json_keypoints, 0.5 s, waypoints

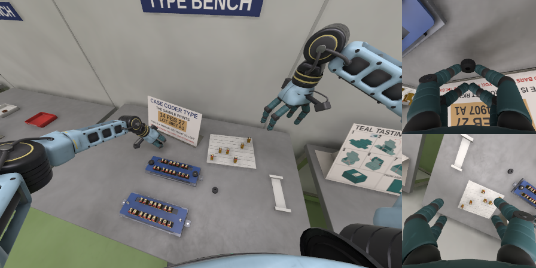R 423 -336 314, 0 0 -100, -10 100 0, 87, tips 19 -52 131, 19 51 131, -19 52 131, -19 -52 131. L 629 122 48, 26 -37 -89, 83 56 1, 20, tips 18 16 131, 19 -20 131, -19 -7 127, -19 7 127. Base. Camera 134 -14 620, 66 -11 -74, -17 -99 0
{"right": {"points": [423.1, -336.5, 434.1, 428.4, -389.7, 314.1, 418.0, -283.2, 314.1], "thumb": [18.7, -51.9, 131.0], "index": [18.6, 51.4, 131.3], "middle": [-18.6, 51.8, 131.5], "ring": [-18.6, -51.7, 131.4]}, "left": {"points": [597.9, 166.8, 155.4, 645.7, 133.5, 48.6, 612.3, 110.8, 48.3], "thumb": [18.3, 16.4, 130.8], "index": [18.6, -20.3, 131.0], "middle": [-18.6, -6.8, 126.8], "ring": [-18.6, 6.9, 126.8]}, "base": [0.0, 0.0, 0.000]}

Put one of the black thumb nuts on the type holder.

{"right": {"points": [421.5, -336.2, 434.6, 427.1, -389.7, 314.7, 416.6, -282.7, 314.6], "thumb": [18.7, -51.9, 130.9], "index": [18.6, 52.2, 131.2], "middle": [-18.6, 51.9, 131.3], "ring": [-18.6, -52.2, 131.3]}, "left": {"points": [520.1, 211.2, 185.4, 546.4, 161.8, 78.4, 521.0, 155.2, 78.4], "thumb": [18.3, 7.4, 127.7], "index": [18.6, -5.7, 126.2], "middle": [-18.6, -6.4, 126.8], "ring": [-18.6, 6.4, 126.8]}, "base": [-0.1, 0.3, 0.000]}
